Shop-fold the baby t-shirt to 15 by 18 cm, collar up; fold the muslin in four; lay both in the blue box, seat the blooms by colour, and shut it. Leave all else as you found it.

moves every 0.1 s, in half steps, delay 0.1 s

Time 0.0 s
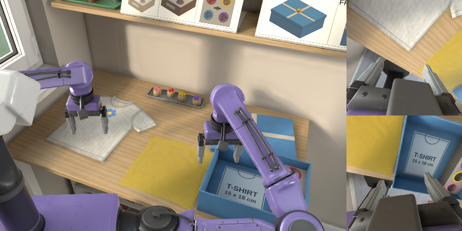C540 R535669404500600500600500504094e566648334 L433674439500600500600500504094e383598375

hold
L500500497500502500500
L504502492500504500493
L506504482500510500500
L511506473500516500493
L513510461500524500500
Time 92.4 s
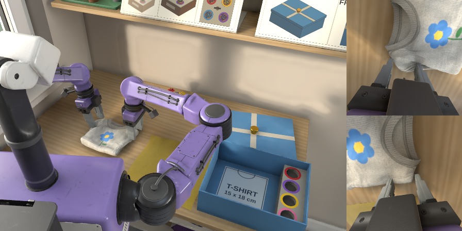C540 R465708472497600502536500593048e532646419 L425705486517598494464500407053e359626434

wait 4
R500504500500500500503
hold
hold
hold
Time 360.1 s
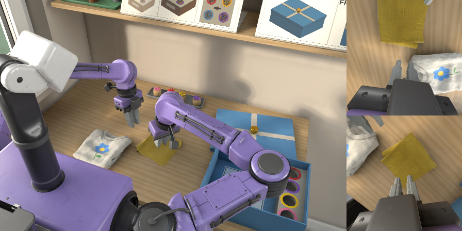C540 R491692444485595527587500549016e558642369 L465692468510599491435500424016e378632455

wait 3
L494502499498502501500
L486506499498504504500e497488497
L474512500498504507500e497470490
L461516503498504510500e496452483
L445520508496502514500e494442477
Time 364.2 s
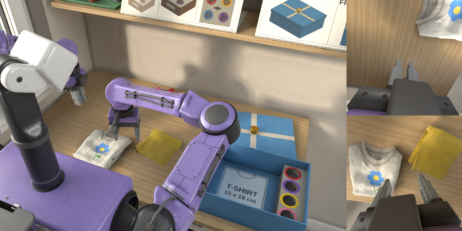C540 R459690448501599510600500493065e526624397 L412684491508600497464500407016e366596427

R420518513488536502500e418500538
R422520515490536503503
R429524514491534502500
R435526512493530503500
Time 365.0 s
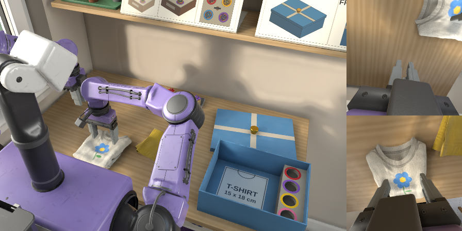C540 R440696452500600500593500463073e507626405 L411684491508600497464500407016e366596427

R496530501e498518507
R499532498e501520507
R500530500
R500528500
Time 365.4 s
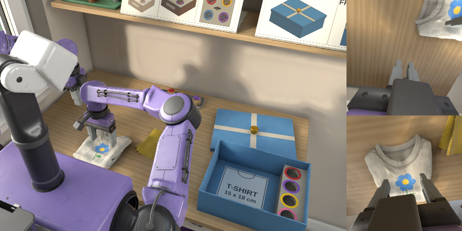C540 R439701452500600500592500462073e507628406 L411684491508600497464500407016e366596427

R500524500
R500522500
R502520499
R502518499
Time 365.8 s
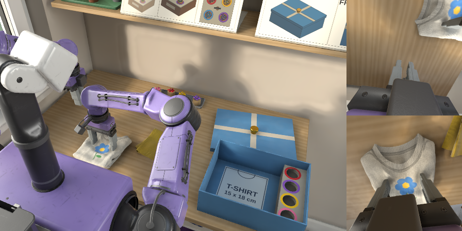C540 R439704452500600500592500462073e506630406 L412684491508600497464500407016e366596427

R500514500
R500510500
hold
hold
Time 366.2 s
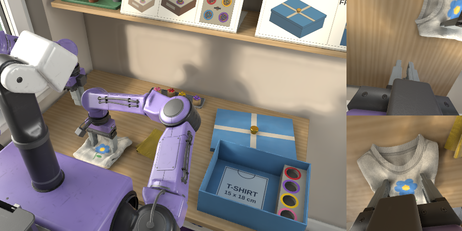C540 R439706452500600500592500462073e506631407 L412684491508600497464500407016e366596427

hold
hold
R500502500
R500504500500500500495
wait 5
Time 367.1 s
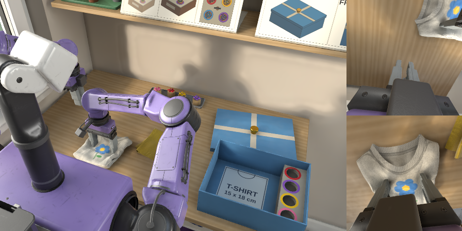C540 R439707452500600500592500462071e506631407 L412684491508600497464500407016e366596427

hold
hold
R500502500500500500495
hold
R500502500500500500497
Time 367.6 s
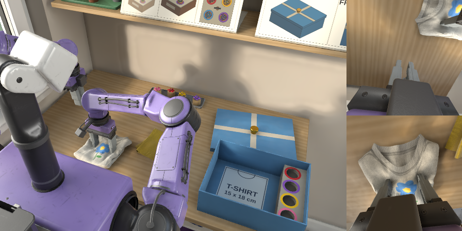C540 R439707452500600500592500462064e506631407 L412684491508600497464500407016e366596427

hold
R502502499500500500497
hold
hold
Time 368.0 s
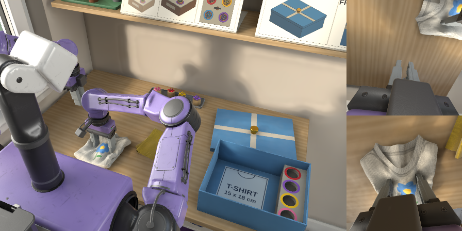C540 R439707452500600500592500462058e506631407 L412684491508600497464500407016e366596427

hold
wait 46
R500502500499500498495
hold
R500502500500500500497
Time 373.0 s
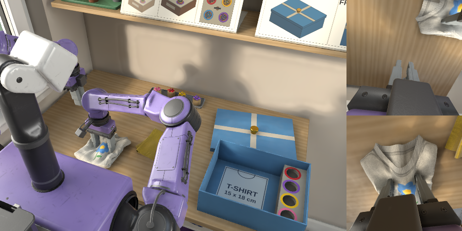C540 R439707452500600500593500462053e506631407 L412684491508600497464500407016e366596427

hold
R500502500500500500495
hold
R500502500500502500495
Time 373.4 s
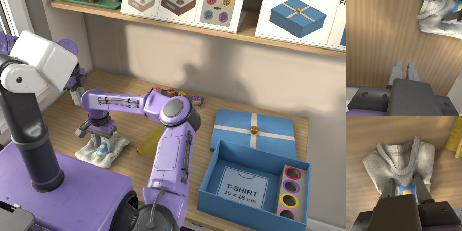C540 R439707452500600500593500462046e506631407 L412684491508600497464500407016e366596427

hold
hold
R502502499500500500500
hold
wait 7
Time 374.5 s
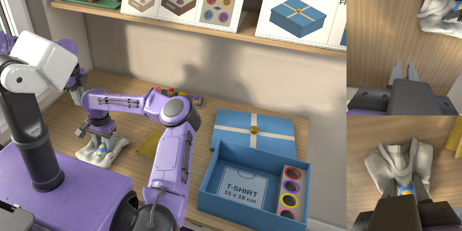C540 R439707452500600500592500462041e506630407 L412684491508600497464500407016e366596427

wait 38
R500502500499500498495
hold
R501502502500500500497
hold
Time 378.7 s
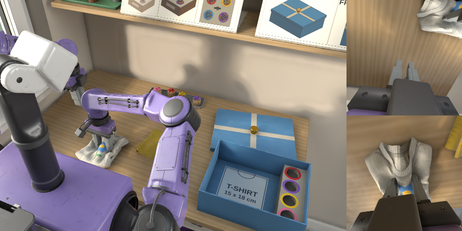C540 R439707452500600500592500462034e506630407 L412684491508600497464500407016e366596427

R501502502500500500496
hold
R500504500500500500495
hold
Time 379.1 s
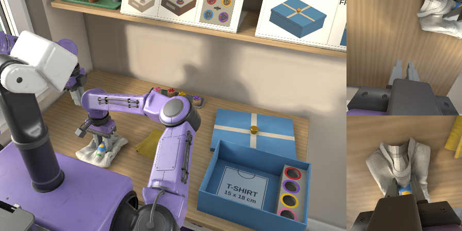C540 R439707452500600500592500462026e506630407 L412684491508600497464500407016e366596427

R500504500500500500497
hold
R500502500500500500495
hold
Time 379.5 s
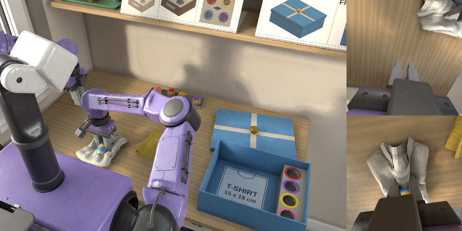C540 R439707452500600500592500462020e506630407 L412684491508600497464500407016e366596427

R500502500500500500495
hold
R500504500500500500496
hold
R500504500500500500495
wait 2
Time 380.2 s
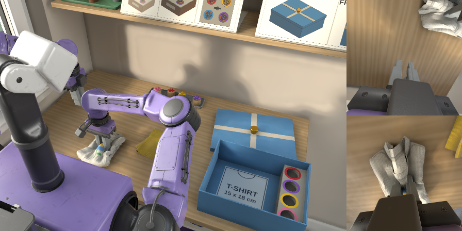C540 R439707452500600501593500462015e506630407 L412684491508600497464500407016e366596427

hold
R501504502498502501495
hold
hold
R500504500500500500500
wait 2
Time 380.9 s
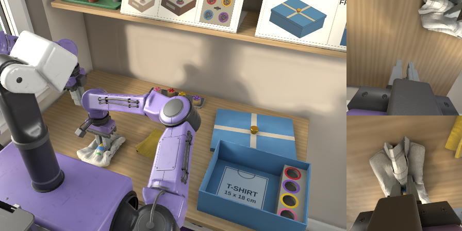C540 R439707452500600500592500462015e506630407 L412684491508600497464500407016e366596427

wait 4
R501500502
R501496502e503502500
R501490502e503502500
R500484500
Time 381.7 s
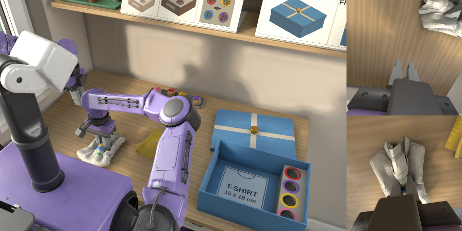C540 R439706452500600500592500462015e506630407 L412684491508600497464500407016e366596427

R500476500
R500470500
R502468499
R503466497
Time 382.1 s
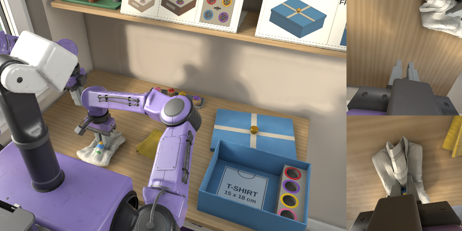C540 R439703452500600500592500462014e507629406 L412684491508600497464500407016e366596427

R509460495
R516454495e514478489
R524446491e523474484
R531440488e530474480
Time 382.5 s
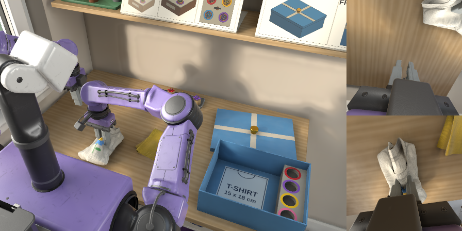C540 R440697451500600500592500462014e509625404 L411684491508600497464500407016e366596427

R537436485e532468476
R541436484e535468474
R543436483e536468471
R543438483499500498500e534472472
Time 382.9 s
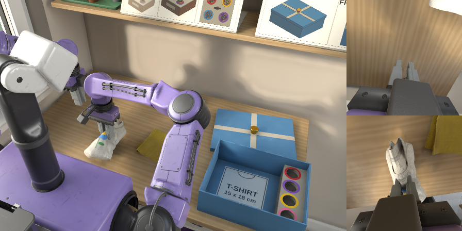C540 R445688449500600500592501462014e514621400 L412684491508600497464500407016e366596427

R541444484
R536452487
R527462489
R521472491
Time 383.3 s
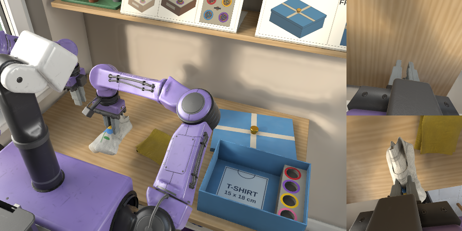C540 R451680447500600500592500462014e518617396 L412684491508600497464500407016e366596427

hold
hold
hold
hold
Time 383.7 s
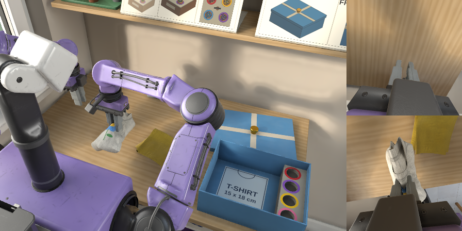C540 R453677446500600500592500462014e519616395 L412684491508600497464500407016e366596427

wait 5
R510496497
R524492491
R547484482
R568478473e561494461
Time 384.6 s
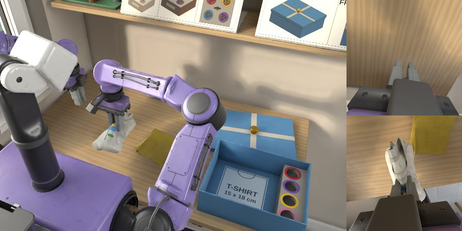C540 R456676445500600500592500462014e522615394 L411684491508600497464500407016e366596427

R592474464e578496447
R608472459e589500435
R620472454e592502423
R626472452e590506417
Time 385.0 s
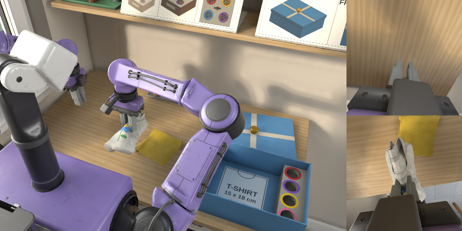C540 R468673441500600500592500462014e530615388 L412684491508600497464500407016e366596427

R623478452e584512414
R623484452e579518413
R623490452e575524411
R625492450e569528408
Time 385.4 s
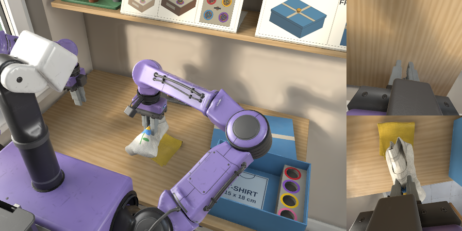C540 R488669433500600501592500462014e546617372 L412684491508600497464500407016e366596427

R629494449499498498500e567536405
R632496447e562542401
R635496447e555546399
R635496447e547548400
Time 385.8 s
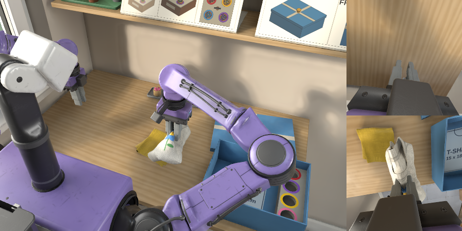C540 R505668426500600501593500462014e554621361 L412684491508600497464500407016e366596427

R631498448499498498500e538548404
R627498451e532550412
R620500454
R614502456
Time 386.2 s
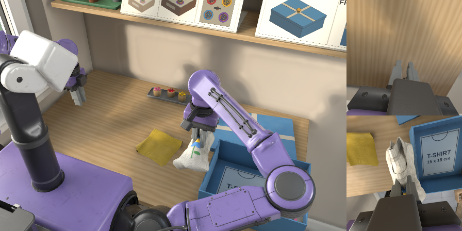C540 R526668418500600501593500463014e562630343 L412684491508600497464500407016e366596427

R610506457
R610512457
R605518458
R602524461
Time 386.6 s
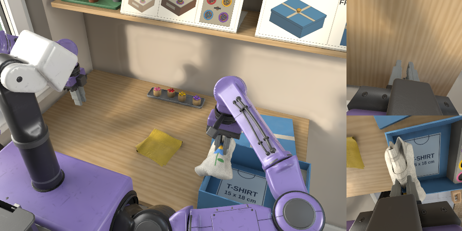C540 R540669412500600500593500463014e563635336 L412684491508600497464500407016e366596427

R590528465
R576530470
R558534476
R540536483
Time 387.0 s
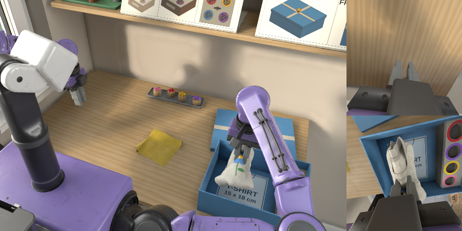C540 R554673407500600500593500463014e564642328 L412684491508600497464500407016e366596427

R525542490
R515548493
R510554497
R507560497
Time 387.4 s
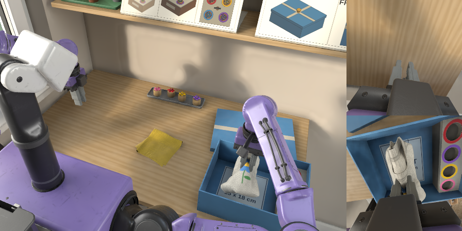C540 R558680405500600500593500463014e564646324 L412684491508600497464500407016e366596427

R506560498
R506558498
R503552497
R503544497
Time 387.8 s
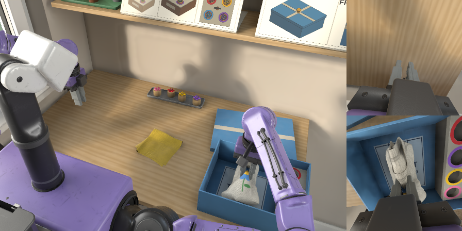C540 R559689405500600500593499463014e563649323 L412684491508600497464500407016e366596427

R502530499
hold
hold
hold
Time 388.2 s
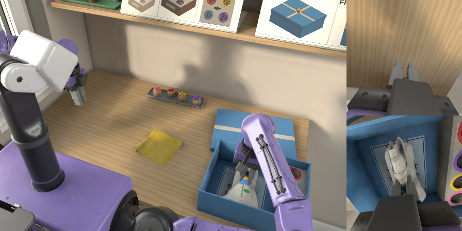C540 R559693405501600500593499463014e563650322 L412684491508600497464500407016e366596427

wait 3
R500500500
R500502500
R500508500
R500512500
R500516500
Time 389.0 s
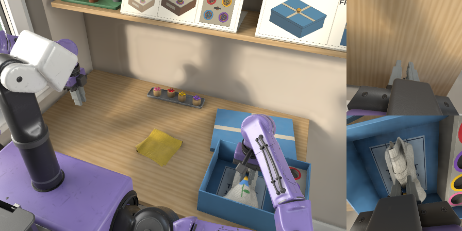C540 R559694405501600500593500463014e563650322 L412684491508600497464500407016e366596427

R500516500
R500518500
R500520500
R500522500
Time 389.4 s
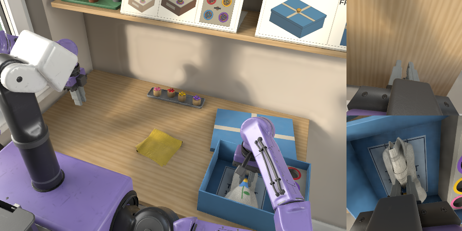C540 R559697405500600500593500463014e563651322 L412684491508600497464500407016e366596427

R500522500
R500520500
R500516500
R500512500
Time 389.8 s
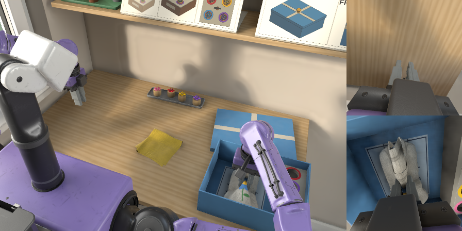C540 R559700405501600500593499463014e563651321 L412684491508600497464500407016e366596427

R500510500
hold
hold
hold
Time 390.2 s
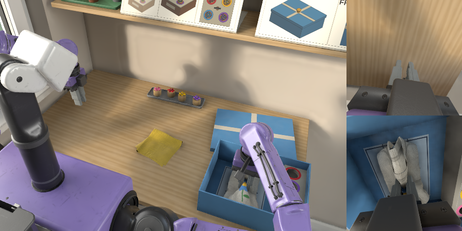C540 R559701405501600500593500463014e563651321 L412684491508600497464500407016e366596427

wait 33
R500502500
R500504500
R500508500
R500510500
R499514498
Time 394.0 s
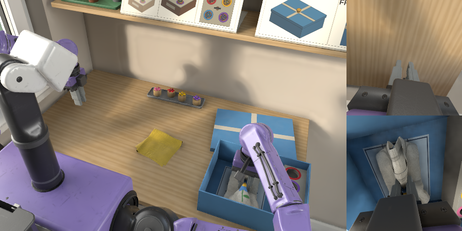C540 R559702405501600500593499463014e563652321 L412684491508600497464500407016e366596427

R499516498
R499516498
R500516500
R500514500
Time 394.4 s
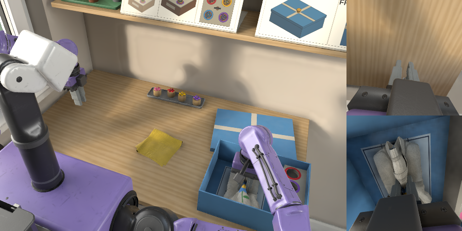C540 R559704405501600500593499463014e563652321 L411684491508600497464500407016e366596427

R500512500
hold
hold
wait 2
R501504502500500503510
